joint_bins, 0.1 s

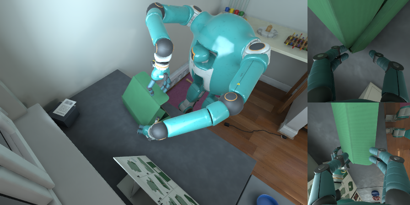R joints 120 23 -86 69 107 -85 -111, 496 81 245, 9 0 -100, -100 -2 -9, 50, tips 0 -34 146, 12 33 147, -12 33 147. L joints 86 45 -84 50 126 -64 -42, 616 161 51, 1 -50 -87, -59 70 -41, 50, tips 0 34 145, 12 -33 146, -12 -33 147. Torso joints 468. Base. Camera 816 551 838, -34 -54 -77, -85 53 1

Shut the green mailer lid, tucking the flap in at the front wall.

127 127 129 122 129 126 124 102 128 128 128 128 128 128 128 128 128 128 128 128 128 128 128 128 100 128 128 128 128 128 128 128 128 128 128 128 128 128
